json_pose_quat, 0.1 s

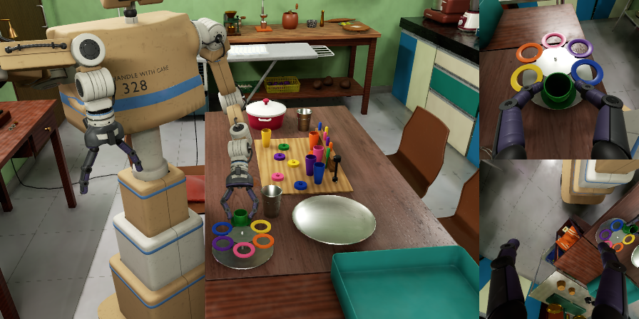R 309 -269 361, 0 0 -100, 0 100 0, 126, tips 0 -74 146, 0 74 147. L 351 109 78, 58 -53 -61, -68 -74 0, 50, tips 0 33 146, 0 -33 147. Base. Camera 1178 -628 882, -65 59 -48, 68 74 -2
{"right": {"position": [0.309, -0.269, 0.361], "rotation": [0.001, 0.000, -1.000, 0.000], "gripper": 0.126, "thumb": [0.000, -0.074, 0.146], "index": [0.000, 0.074, 0.147]}, "left": {"position": [0.351, 0.109, 0.078], "rotation": [0.158, 0.837, -0.327, 0.410], "gripper": 0.050, "thumb": [0.000, 0.033, 0.146], "index": [0.000, -0.033, 0.147]}, "base": [0.000, 0.000, 0.000]}

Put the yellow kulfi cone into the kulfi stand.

{"left": {"position": [0.351, 0.109, 0.086], "thumb": [0.000, 0.034, 0.146]}}
